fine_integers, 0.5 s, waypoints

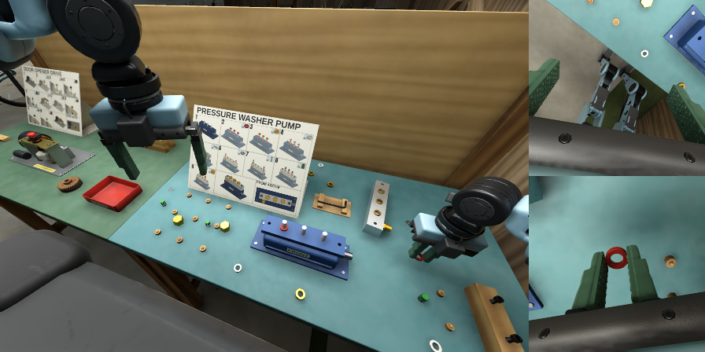R 502 -260 67, 0 1 -100, 0 -100 -1, 21. L 349 278 314, 0 0 -100, 43 -90 0, 110. Base. Camera 157 28 543, 69 25 -68, 34 -94 0
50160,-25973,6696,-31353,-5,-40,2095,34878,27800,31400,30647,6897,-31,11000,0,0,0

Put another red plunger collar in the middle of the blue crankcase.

47520,-9315,14584,-31402,-147,129,983,34882,27857,31396,30646,6898,-35,11000,3,-6,0
